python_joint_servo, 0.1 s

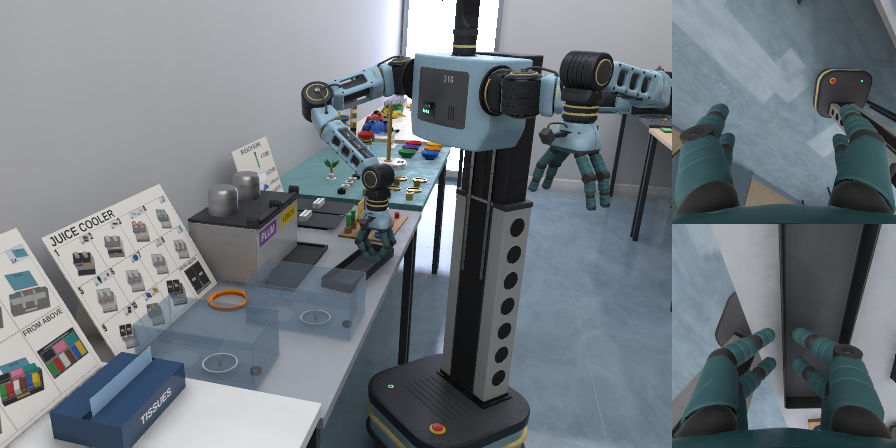R joints 79 15 -126 111 -118 59 -15, 281 -35 58, 0 0 -100, 54 -84 0, 17, tips 19 -17 131, 19 17 131, -19 17 131, -19 -17 131. L joints 85 124 -72 119 -81 101 -94, 235 528 377, 0 0 -100, 0 -100 0, 112, tips 19 66 131, 19 -66 131, -19 -66 131, -19 66 131. Torso joints 748. Base. Camera 1141 1233 677, -47 -82 -33, -87 50 2
right.servo_j([1.373, 0.267, -2.208, 1.941, -2.065, 1.030, -0.258])
right.gripper.move(0.017)
right.move_thumb(0.019, -0.017, 0.131)
right.move_index(0.019, 0.017, 0.131)
right.move_middle(-0.019, 0.017, 0.131)
right.move_ring(-0.019, -0.017, 0.131)
left.servo_j([1.487, 2.169, -1.255, 2.075, -1.409, 1.763, -1.641])
left.gripper.move(0.112)
left.move_thumb(0.019, 0.066, 0.131)
left.move_index(0.019, -0.066, 0.131)
left.move_middle(-0.019, -0.066, 0.131)
left.move_ring(-0.019, 0.066, 0.131)
torso.move(0.748)
base.move(0.000, 0.000, 0.000)

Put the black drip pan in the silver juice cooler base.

right.servo_j([1.307, 0.241, -2.237, 1.856, -2.114, 0.988, -0.264])
right.gripper.move(0.018)
left.servo_j([1.487, 2.168, -1.255, 2.075, -1.409, 1.764, -1.641])
